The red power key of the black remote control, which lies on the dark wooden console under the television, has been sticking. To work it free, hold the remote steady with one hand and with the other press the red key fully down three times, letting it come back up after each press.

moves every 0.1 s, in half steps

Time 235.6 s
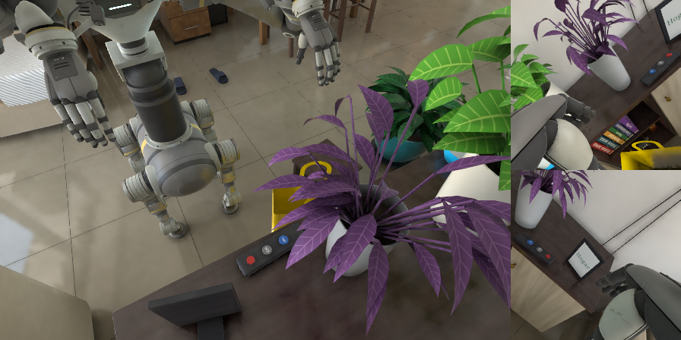C552 R429576341500600500546500411081t513490603i518589604m503590605r489590602l476588586e346541326 L527587390500600500454500589081t513510603i518411604m503411605r489410602l476412586e525593472

hold
Rt506503501i500503499m500501500
Rt531522501i501508497m500508499r500503499
Rt549548489i503521488m500521494r499511496l498504498
Rt543570472i504527481m500528489r497524487l495508494
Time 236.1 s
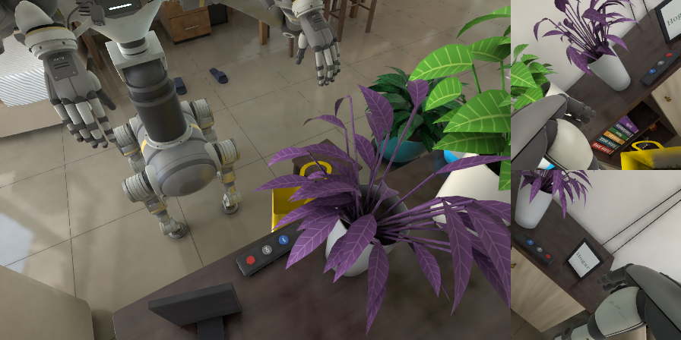C552 R429576341500600500546500411077t542508604i519597601m503598604r489594601l476588585e346541326 L527587390500600500454500589081t513510603i518411604m503411605r489410602l476412586e525593472

Rt511576460i504523481m500526486r496526483l492513488
Rt490555468i502514486m500519486l492512488
Rt482529483i501503497m500508493r499507493l495507493
Rt488509497i499499501m500501499
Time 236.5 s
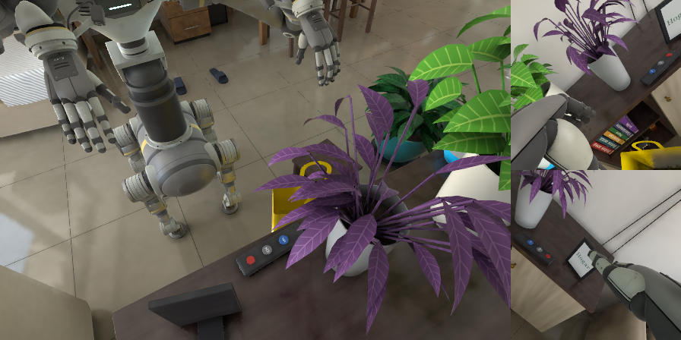C552 R429576341500600500546500411027t554583564i522619584m503626588r486619585l468600576e346541326 L527587390500600500454500589081t513510603i518411604m503411605r489410602l476412586e525593472

Rt495495505i494479516m500477514r500491508l499499501
Rt493483510i492451523m500438513r502457517l501480510
Rt485471509i494432518m501417483r505424498l509447505
Rt475463500i498445506m502437463r506427465l513437481
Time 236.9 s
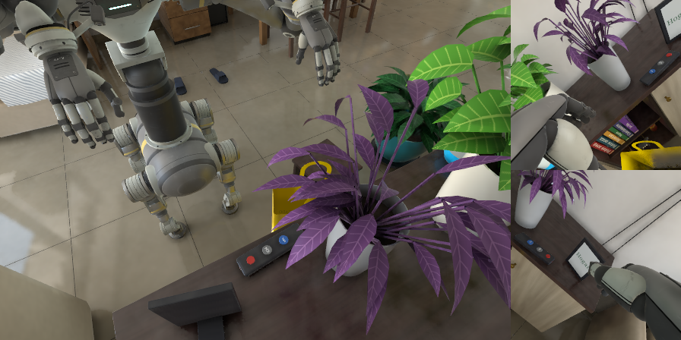C552 R429576341500600500546500411000t543570574i514575607m503566602r489576601l471577587e346541326 L527587390500600500454500589081t513510603i518411604m503411605r489410602l476412586e525593472

Rt477470495i500468498m502470465r503457458l510455464
Rt484480495i500489498m501494485r501488472l507483471
Rt491490496i500493498m500498494l503498488
Rt497497498m500500495r500500495l501500495
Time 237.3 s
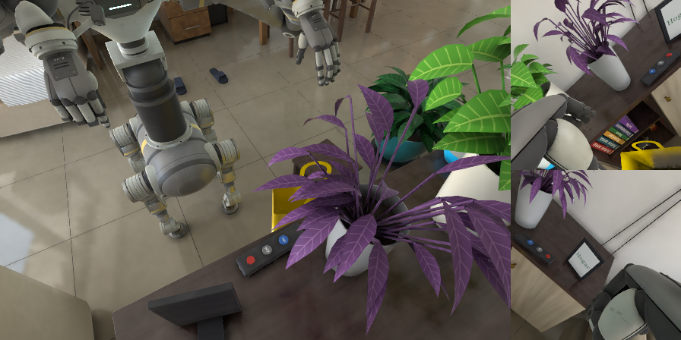C552 R429576341500600500546500411000t520540569i514544606m505537567r491533559l481532554e346541326 L527587390500600500454500589081t513510603i518411604m503411605r489410602l476412586e525593472

Rt498497499m500500496
Li501500500r500509501l500502501
Lm501500500r500536496l502520506
Li502500500m502500500r502554473l505545497
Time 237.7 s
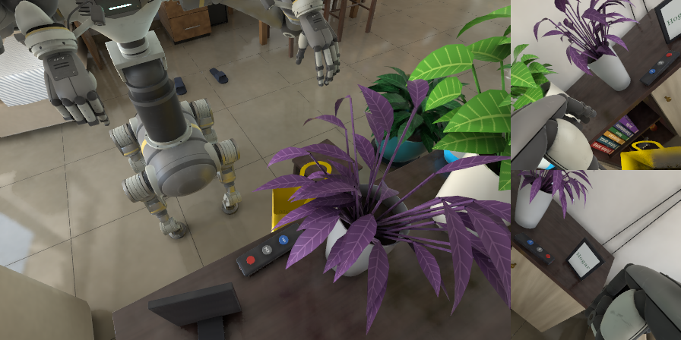C552 R429576341500600500546500411000t518537568i515540604m505537563r491533556l482532550e346541326 L527587390500600500454500589081t513510603i518411604m504411605r489422603l477417588e525593472

Lr502545457l506552474
Lr502522461l504534460
hold
Ll500500487
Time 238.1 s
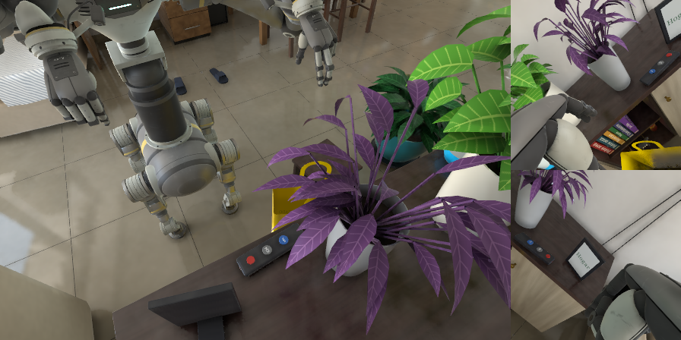C552 R429576341500600500546500411000t518537568i515540604m505537563r491533556l482532550e346541326 L527587390500600500454500589081t513511603i520411604m505411605r491467560l482468555e525593472

Li500501501r500499496l500499495
R505506497499498498500 L497506492t500497501i500506501m500504500e505492504
R515516490498494497500 L495514482t500495501i500507501m500505500e511480510
R532532479495490496500 L489532462i500504500m500505500e512482497
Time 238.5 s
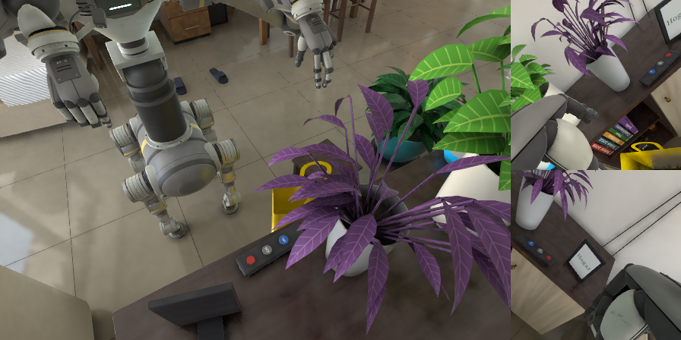C552 R430578340501600499547499412000t518537568i515540604m505537563r491533556l482532550e346542326 L527588389500600500455500589080t513508604i520418607m505414605r491466556l482467550e526591472

R550548470493484493500 L481550441498498501500t500496501i500499499m500505500
R562562463491480489500 L477562424t500496500i500497498m500504500
R567568459490476488500 L476566418497498499500i501497498m500503500
R568568458490476488500 L475566416497498499500i501497498
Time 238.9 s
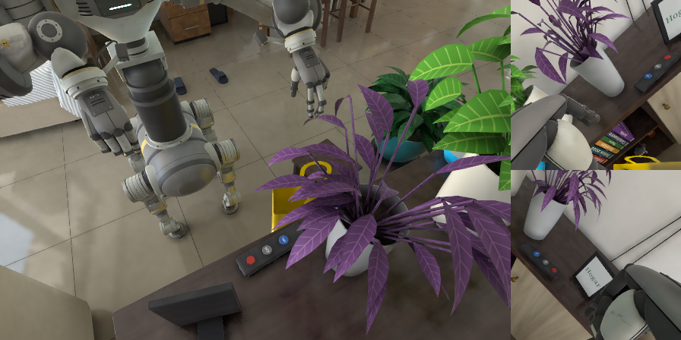C552 R442590332508600494558490419000t518537568i515540604m505537563r491533556l482532550e350551325 L523600374500600499453501588070t513503605i519421607m505419605r491466556l482467550e526595463

R569568460490476488500e524542496 L473566418496498500500i501497498
R570568457490476488500e525540498 L475566416t500497500i500493498m500502500
R570568457488476489500e529542500 L475566416497498499500t500490501i500497499m500505500r500500498l500500499e454554432
R568568458488478489500e530544502 L476564415497498499500t499500500i500495498m501500500r500500499l501500500e448550431
